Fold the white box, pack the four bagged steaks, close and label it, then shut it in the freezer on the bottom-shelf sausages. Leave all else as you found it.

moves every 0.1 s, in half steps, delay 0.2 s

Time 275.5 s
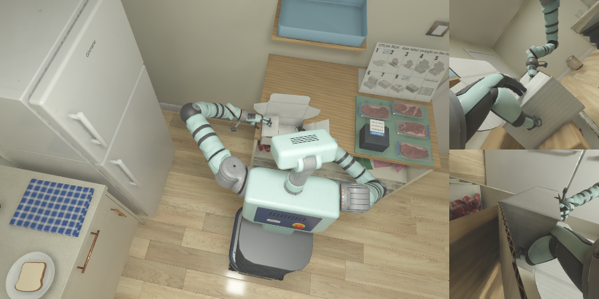C564 R599834440509556582401500512000t513534604i518544605m502544604e668817351 L550827441552585493416553511058t512496604i518425605m504425605e465754416

L510522499507500539500
L500524500505500537500
L493526501504500536500m500501500
L491522502505500530500
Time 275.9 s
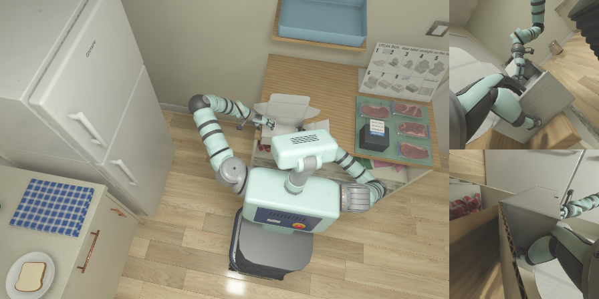C564 R599834440510556582401500512000t513534604i518544605m502544604e668817351 L551832441530595496405530513058t512496604i518425605m503424606e473747419

L491516502505500525500
L494508502502500514500i500502500
L497502500m501502499
hold
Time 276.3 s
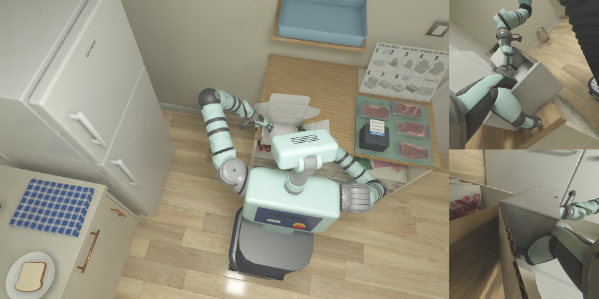C564 R600834440510556582401500512000t513534604i518544605m502544604e668817351 L549837441509600499401510513058t512496604i518425605m503424606e484739421

hold
hold
L499498498501500502500t500494500m500501500
L500500497i500501500m500500501
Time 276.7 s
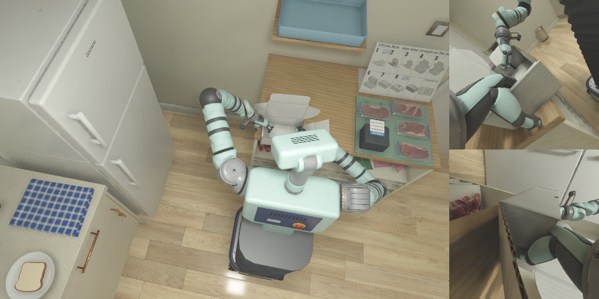C564 R599834440509556582401500512000t513534604i518544605m502544604e668817351 L548837441509600498401509513058t512496604i518425605m504425605e484739421

L502502499501500504500
Ri498482491 L500502500t500495500
L500502497501498504500t500495500
L500502497501498504500
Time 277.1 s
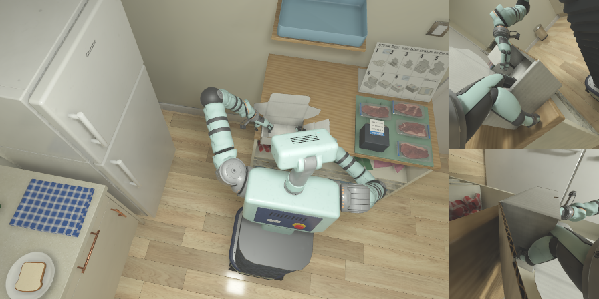C564 R599834440509556582401500512000t513534604i518544605m502544604e668817351 L549837441507600499401507513052t512490604i518425605m504424606e486738421

L500502500501500504500t500496500m500500499
L500502500501500504500t500497500
L499502498t500497500
Lt500497500
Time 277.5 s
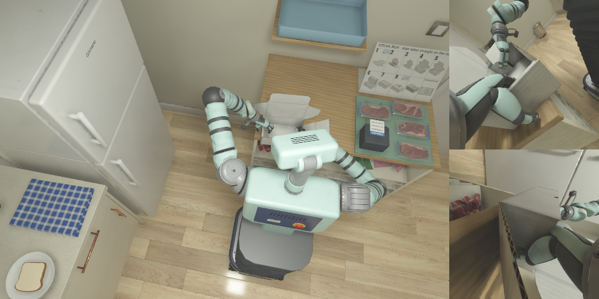C564 R599834440509557582401500512000t513535604i517544605m502544604e668817351 L549838441504600500401504513048t513485604i518425605m504424605e488738422

L499500498499500496500
L497498500498500491500t500498500
L494496500498500488500t500498500
L496496498498498488500t500498500
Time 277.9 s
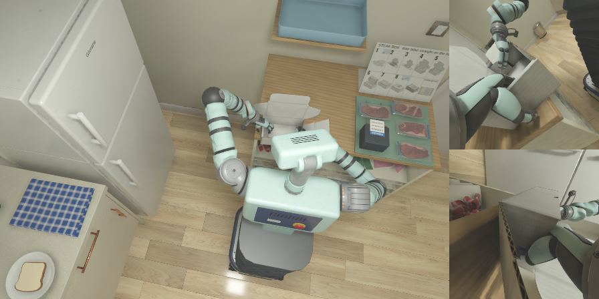C564 R599834440509557582401500512000t513535604i517544605m502544604e668817351 L549839441507600499401507512045t513483604i518425605m504424605e486739422

L496496498498500488500t500498500
L496496498500500487500t500498500
L494496500500500487500t500498500
L496496501498500488500t500498500
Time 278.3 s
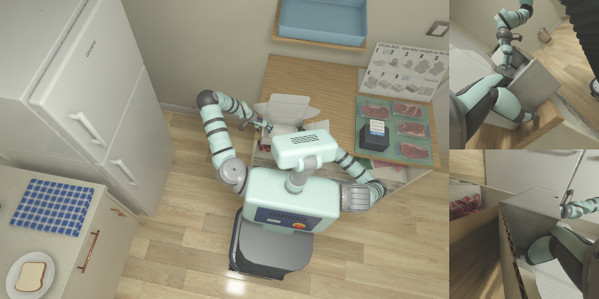C564 R599834440509557582401500512000t513535604i517544605m502544604e668817351 L548838441516599498402516512044t513481604i518425605m504424605e479743421

L497496500499500493500t500498500
L499498498t500498500
L502500499501500507500t500498500
L503500500501500517500t500498500
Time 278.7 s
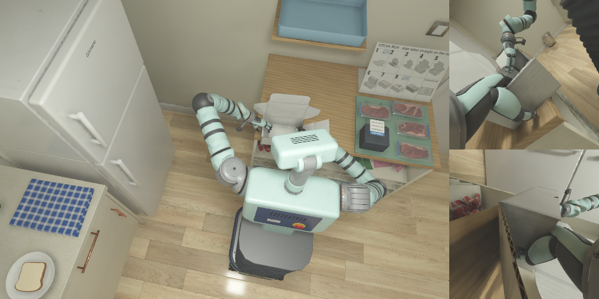C564 R599834440509557582401500512000t513535604i517544605m502544604e668817351 L548838441521598498403521512042t513478604i518425605m504424605e476746420

Rt502524489m502492496 L503502497502500521500t500498500
L503502497502500521500t499498500
L502500499503500516500t499498500
L500498500502500509500t500498500
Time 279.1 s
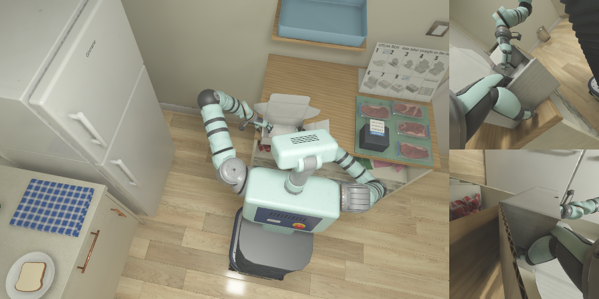C564 R599834440509557582401500512000t512534604i517544605m503544605e668817351 L548839441507600499401507512039t513476604i518425605m504424605e485740422

hold
hold
Lt500499500
Lt500499500
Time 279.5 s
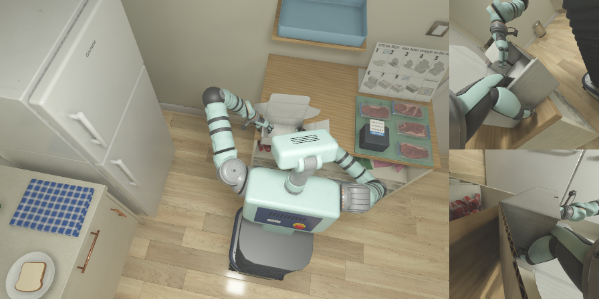C564 R599834440509557582401500512000t512534604i517544605m504544605e668817351 L548839441504600500401504512037t513474604i518425605m504424605e487738422

hold
Lt500501499i500503500m500501500
Lt501489496i500511500m500506500
Lt501485494i500515500m500507500
Lt501495498i500510500
L502498499t500512501i500502500m500502500
L503498497500500503500t499522502i500498500m500500501
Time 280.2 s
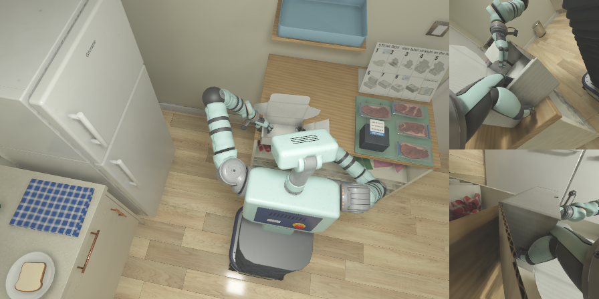C564 R599834440509557582401500512000t512534604i517544605m504544605e668817351 L548839441503600500401503512027t513470603i518431605m504429605e487738422

Lt499522502
L502498499t499515501i500498500
Lt500506500
hold
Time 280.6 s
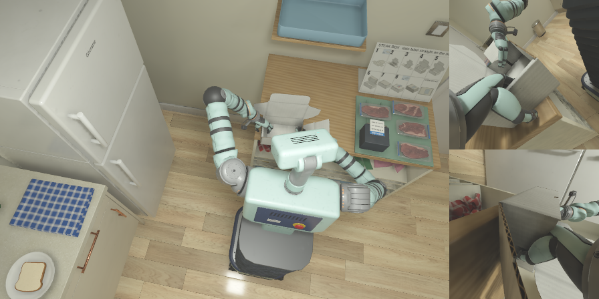C564 R600834440509557582401499512000t512534604i517544605m504544605e668817351 L548839441502600500401502512047t512489605i518429605m504429606e489738422

Rt503524488i499482490m500493496
L499498498501500502500m499500499
hold
Lm499501499
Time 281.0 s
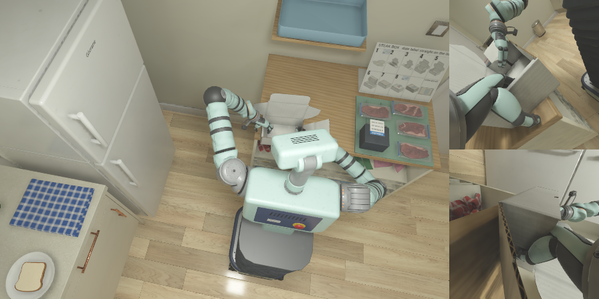C564 R599834440509557582401500512000t513534604i518544605m504544605e668817351 L548839441502600500401502512051t513492605i518429605m504429606e489737422

hold
L499498498499500498500t500496500m501500500
L499498498499500496500t500495500
L497496500499500493500
L497496500499500490500t500496500
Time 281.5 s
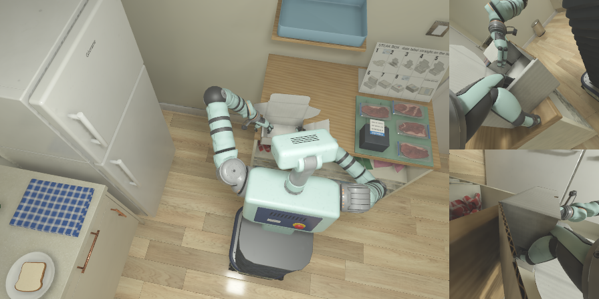C564 R600834440509556582401499512000t513534604i518544605m504544605e668817351 L548839441503600499401503512050t513491605i518429605m503429605e488738422

L496496498499500490500t500496500
L496496498498500488500t500496500
L497496500498500488500t500496500
L497496500498500488500t500496500
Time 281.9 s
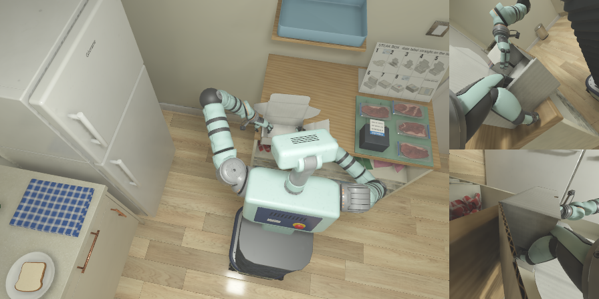C564 R600834440509556582401499512000t513534604i518544605m504544605e668817351 L548838441510600499401510512045t513486605i518428605m504428605e482741421

L494496500498500488500
L494496500498500488500t500497500i500501500
L497496500499500490500t500497500
L499498498500500497500t500497500i500501500
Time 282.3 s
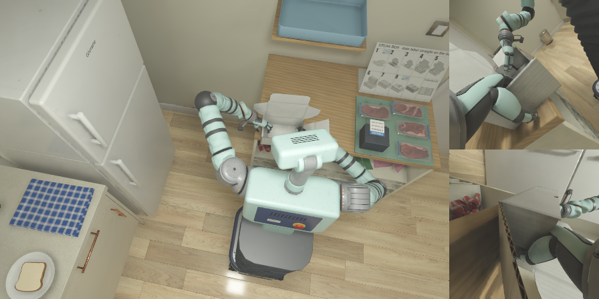C564 R600834440509556582401499512000t513534604i518544605m504544605e668817351 L548838441518598497402518512042t513482605i518428605m504428605e477745421

L500500500501500504500t500497500
L502500499502500512500t500497500
L503500497503500519500t500497500
L504500499502500521500t500497500m499500500
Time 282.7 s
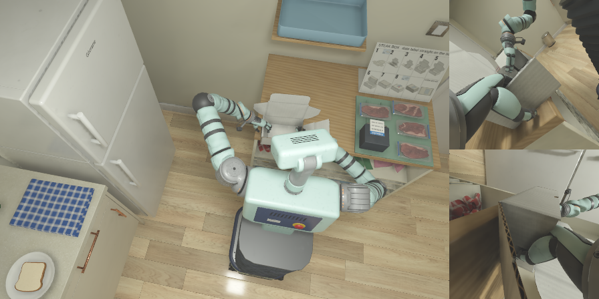C564 R599834440510556582401500512000t513534604i518544605m504544605e668817351 L548838441519598498403519512038t513479605i518428605m504428605e479744421

L504500499503500519500t500497500
L502500499502500512500
Lt499497500
hold
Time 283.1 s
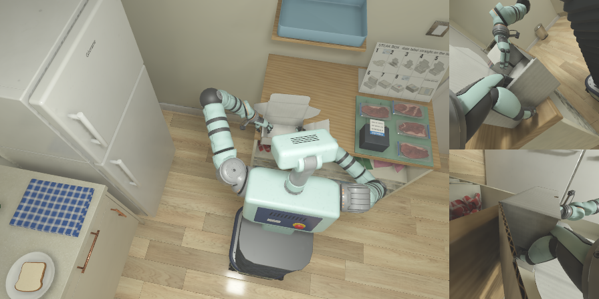C564 R600834440509556582401499512000t513534604i518544605m504544605e668817351 L548839441505600499401505512035t513476605i518428605m503428605e487739422

L499498498501500502500t500497500
Lt500497500
Lt500496500
Lt500499499
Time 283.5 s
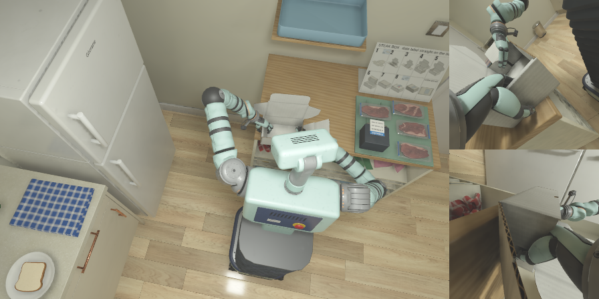C564 R599834440510556582401499512000t513534604i518544605m504544605e668817351 L548839441504600500401504512032t513473605i518428605m503428605e487738422

Lt501486495i499511500m501506500
Rt504525488m500494497 Lt501488496i500509500m500505500
Lt500498500i500501500m500501500
Lt500503501i500495500m499496500
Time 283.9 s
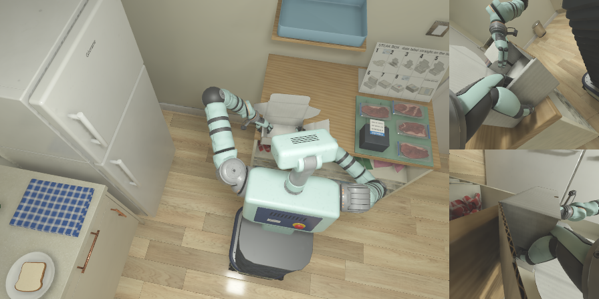C564 R599834440510556582401500512000t513534604i518544605m503544605e668817351 L548839441503600500401503512026t513470604i518432606m503431605e487738422

L503498497500500503500t500504501i500495500m500495500
Lt500504501i500495500m500495500
L502498499t500504500i500497500m500496500
Lt500504500i500496500m500496500
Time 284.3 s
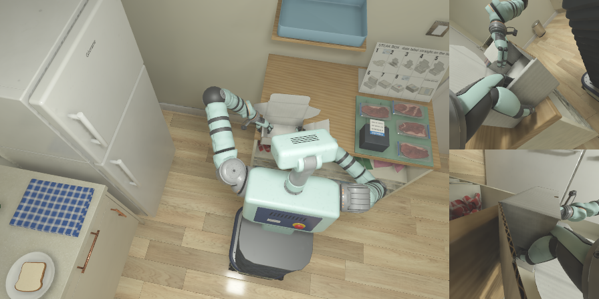C564 R600834440509556582401499512000t513534604i518544605m503544605e668817351 L548839441502600500401502512035t513474605i518426606m503426605e488738422

Lm500497500
Lt500501500m500499500
hold
hold
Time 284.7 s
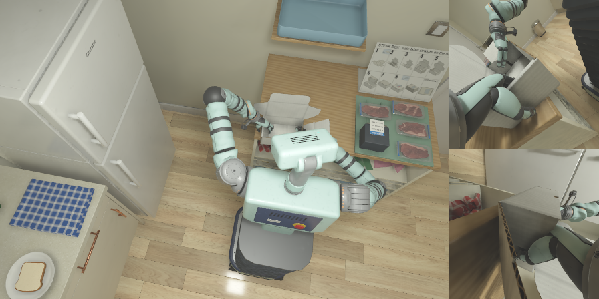C564 R600834440509556582401500512000t513534604i518544605m503544605e668817351 L548839441502600500401502512043t512477605i518422606m503422605e488738422

L500498500500500497500t500497499i500499499m500504500
L497498500500500494500t500496500i500499500m500505501
L496496498499500493500m501500500
L496496498497500490500t500498500
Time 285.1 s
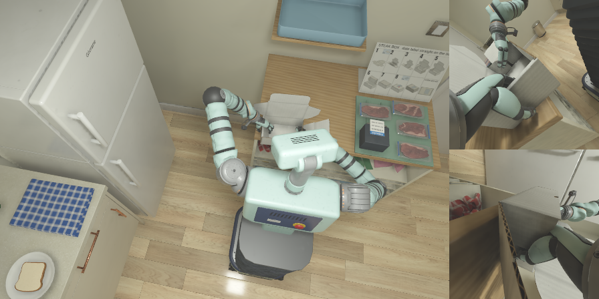C564 R600834440509556582401499512000t513534604i518544605m503544605e668817351 L548839441504600500401504512040t513475605i518421605m503423605e487739422

L497496500498500488500t500496500
L496496501500498487500t500500499
L497496500500500487500t501487495i500509501m500506500
L496496498498500488500t503474488i499519500m500512499
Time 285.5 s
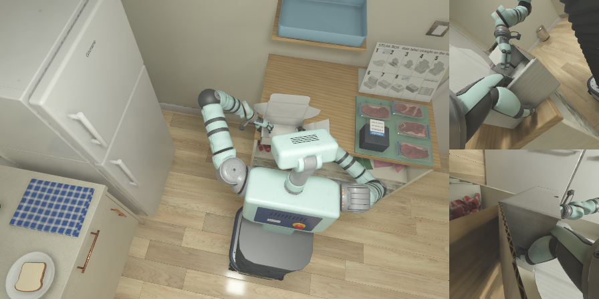C564 R600834440509556582401499512000t513534604i518544605m503544605e668817351 L548838441513599499402513512039t513473605i518421605m504421605e481742421

L496496498498500488500t505466481i499526498m500515498
L500494500499500490500t504471484m500511499
Lt503474486i500519497m500509499
L504496499500500503500i500519497
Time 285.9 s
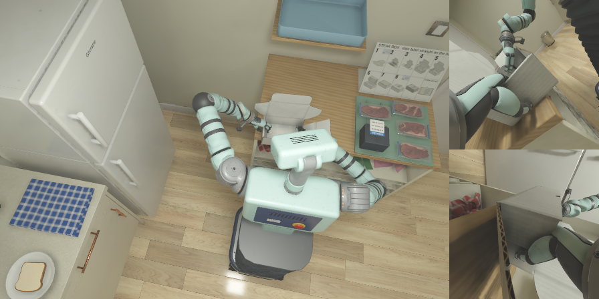C564 R599834440510556582401500512000t513534604i518544605m503544604e668817351 L547838441521598498403521512021t514464602i517431606m504430604e476746420

L506498498501500510500t503474485
L506498498503500516500
L509498498503500519500t503471484i499520495m500510498
L509500498501500520500
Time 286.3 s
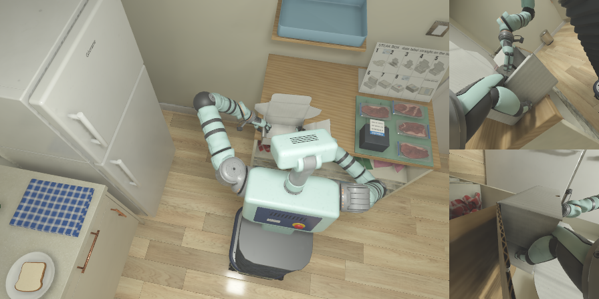C564 R599834440510556582401500512000t513534604i518544605m503544604e668817350 L547838441514599499402514512018t514463602i518433606m504432605e480743421

L504498499502500514500
L503498497502500509500t504469482m500507499
Lt504469481i500518496m500508499
hold
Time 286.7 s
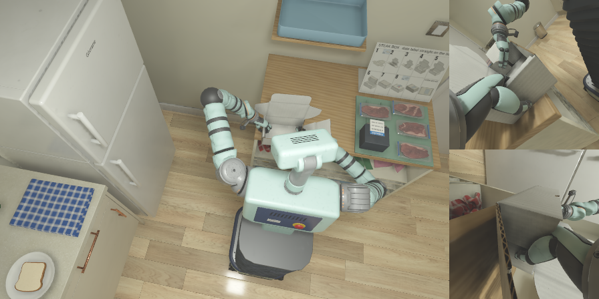C564 R600834440510556582401500512000t513534604i518544605m503543604e668817351 L548839441504600500401504512011t513461603i517438605m504437604e486739422

L504496499t503471483i500516496m500507499
Ri498480489 Lt502474484m500507498
Li499515495
Lt503473483
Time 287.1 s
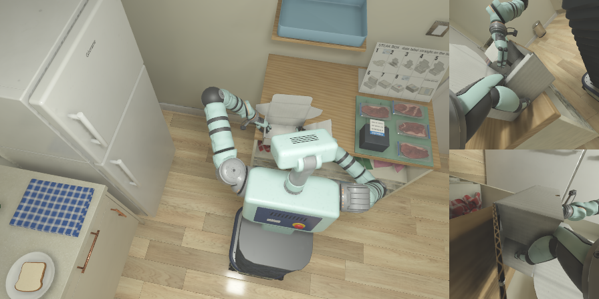C564 R600834440510556582401500512000t514534604i518545605m503543604e668817350 L547839441503600500401503512004t514456602i518441604m504440604e487738422

Lt502476486i499513496m500506498
L503498497500500497500t501483491i500508498m500503499
L503500497499498496500t500488495i500504499m500502500
L502502499499498496500t499492497i500502500m500501500
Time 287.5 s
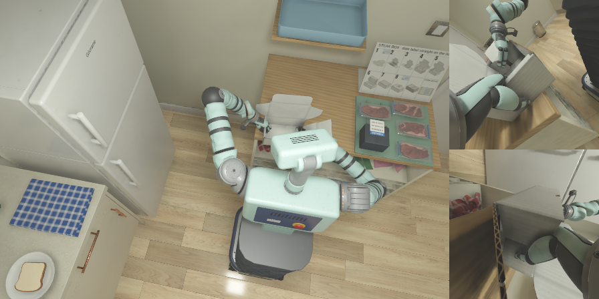C564 R600834440510556582401500512000t513534604i517545605m503543604e668817350 L548839441504600500401504512004t513457603i518441604m504440604e486739422

L502506499t499494498i500501500m500499500
L502510499500500497500t499496498i500499500
L502512499t500496498i500498500m500499500
Rt502525488i499481490 Lt500496498
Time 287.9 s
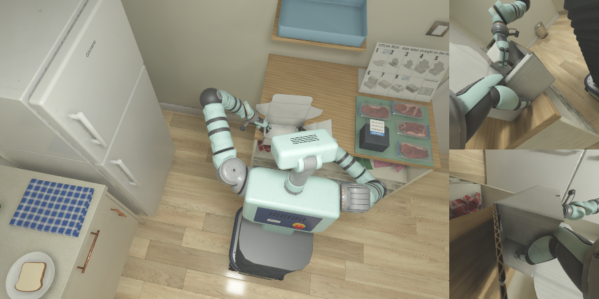C564 R600834440510556582401500512000t513534604i517545605m503543604e668817351 L548839441507600499401507511007t512458604i518439605m504439604e484740422

L500510497t500496499m500499501
Lt500497499
Li500499501
Lt501496498m500499500
Lt501495499i500501500m500501500
Lt501494499
Li500501500
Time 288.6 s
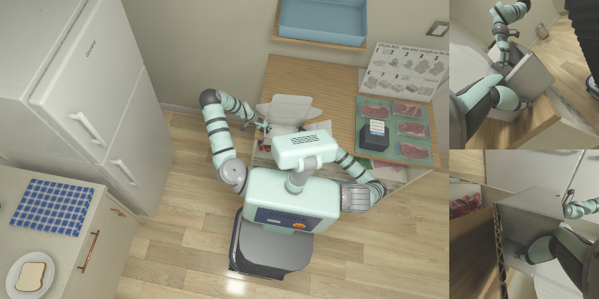C564 R600834440510556582401500512000t513534604i517545605m503543604e668817351 L548839441508600499401508511010t512460604i518437605m504437605e484741422

Rt501519491i499485492m501497498 Lt501494498
Rt500507498i500495498m500499500 L499508498i500499500
Rt500499500i500501500m500501500 L499506498t501495498
Rt500499500i500501500 L499502498t501494498
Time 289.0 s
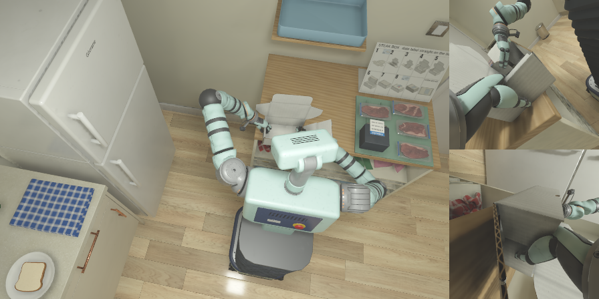C564 R600834440510556582401500512000t513534604i517545605m503543604e668817351 L548839441508600499401508511009t512460604i518438605m504438605e484741422

Rt500498500i500502500m500502500 L502498499
R500500500t501498500i500502500m500503500 L502496499t501493498i500502500m500502500
R500496500496500501500t501495500i500506500m500506500 L502496499
R503480500486500502500t500488499i500511500m500512500 L503496497500500497500
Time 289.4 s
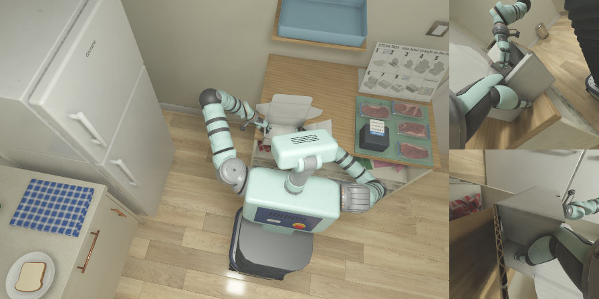C564 R600834440509557582401500512003t513531605i518547605m503545605e668817351 L548839441507600499401507511009t512459604i518437605m504438605e484740422

R507462499476500502500t500481499i500515500m500514501 L505496496
R508452501469500503500t500477498i500518500m500518501 L505498496500500497500t500494498m500502499
R510448499465500506500t500481500i500518500m500519501 L505498496
R512448495464498507500t500489500 L503496497499500496500
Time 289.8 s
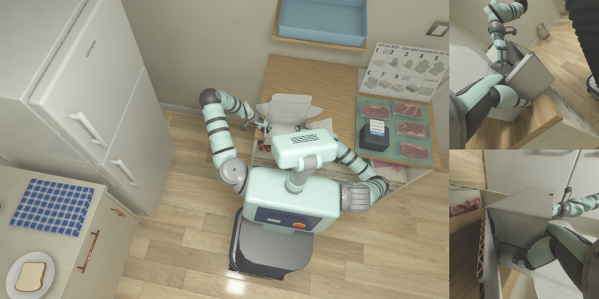C564 R601829440509567574401500512028t513518604i518559605m503558605e672808358 L549839441508600499401508511007t513459604i518438605m504439605e484741422

R514446488467496510500 L506496498
R520444480468494514500 L506496498500500497500
R525444474467492517500 L505498496500500497500
R532448470469492519500e523458493 L502500496499500496500
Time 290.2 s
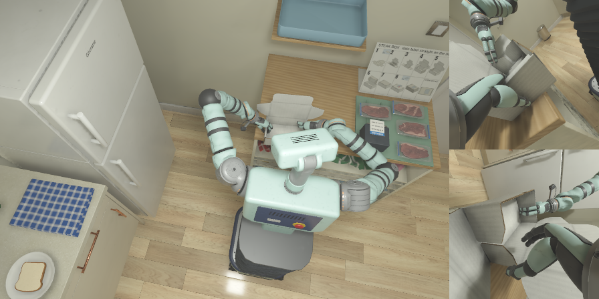C564 R603818438503584554401497510058t513504604i518574605m503574606e678794365 L550839441510599499401510511007t512459604i518438605m504439605e484742422

R542456475469494519500 L500502497
R565474481469496519500 L499502498500500497500
R589490487470500520500 L499504498500500497500
R599500490470500520500 L499506498
